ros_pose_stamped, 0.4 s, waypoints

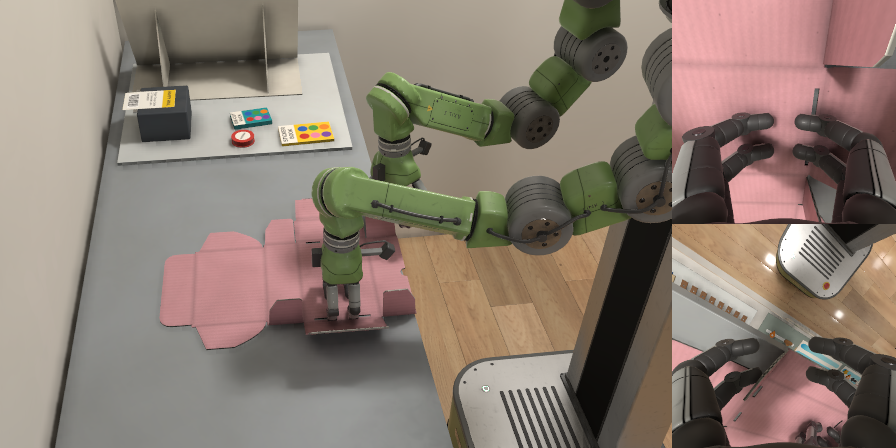R 407 -89 37, -6 9 -99, -59 80 11, 48, tips 18 -32 131, 18 32 130, -18 32 131, -18 -32 131. L 542 101 0, 1 0 -100, 1 100 0, 20, tips 18 18 130, 18 -18 130, -18 -18 130, -18 18 130. Base. Camera 668 1069 987, -9 -77 -63, -99 12 0
right_pose: {position: {x: 0.4070, y: -0.0886, z: 0.0372}, orientation: {x: 0.309, y: -0.949, z: -0.053, w: 0.016}}
right_gripper: {position: 0.0481}
right_thumb: {thumb_x: 0.0184, thumb_y: -0.0318, thumb_z: 0.1309}
right_index: {index_x: 0.0184, index_y: 0.0323, index_z: 0.1304}
right_middle: {middle_x: -0.0184, middle_y: 0.0317, middle_z: 0.1310}
right_ring: {ring_x: -0.0184, ring_y: -0.0324, ring_z: 0.1313}
left_pose: {position: {x: 0.5423, y: 0.1014, z: 0.0000}, orientation: {x: 0.007, y: 1.000, z: 0.000, w: 0.004}}
left_gripper: {position: 0.0198}
left_thumb: {thumb_x: 0.0184, thumb_y: 0.0177, thumb_z: 0.1302}
left_index: {index_x: 0.0184, index_y: -0.0181, index_z: 0.1303}
left_middle: {middle_x: -0.0184, middle_y: -0.0181, middle_z: 0.1305}
left_ring: {ring_x: -0.0184, ring_y: 0.0177, ring_z: 0.1305}
base: {forward: 0.0000, left: 0.0000, turn_left: 0.000}

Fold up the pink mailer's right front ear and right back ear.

right_pose: {position: {x: 0.4148, y: -0.0291, z: 0.0355}, orientation: {x: 0.273, y: -0.958, z: -0.079, w: 0.021}}
right_gripper: {position: 0.0482}
right_thumb: {thumb_x: 0.0184, thumb_y: -0.0322, thumb_z: 0.1308}
right_index: {index_x: 0.0184, index_y: 0.0320, index_z: 0.1312}
right_middle: {middle_x: -0.0184, middle_y: 0.0319, middle_z: 0.1311}
right_ring: {ring_x: -0.0184, ring_y: -0.0323, ring_z: 0.1303}
left_pose: {position: {x: 0.5388, y: 0.1031, z: -0.0135}, orientation: {x: 0.009, y: 1.000, z: 0.002, w: -0.003}}
left_gripper: {position: 0.0281}
left_thumb: {thumb_x: 0.0184, thumb_y: 0.0206, thumb_z: 0.1321}
left_index: {index_x: 0.0184, index_y: -0.0231, index_z: 0.1351}
left_middle: {middle_x: -0.0184, middle_y: -0.0201, middle_z: 0.1324}
left_ring: {ring_x: -0.0184, ring_y: 0.0181, ring_z: 0.1317}
base: {forward: 0.0001, left: -0.0001, turn_left: 0.000}
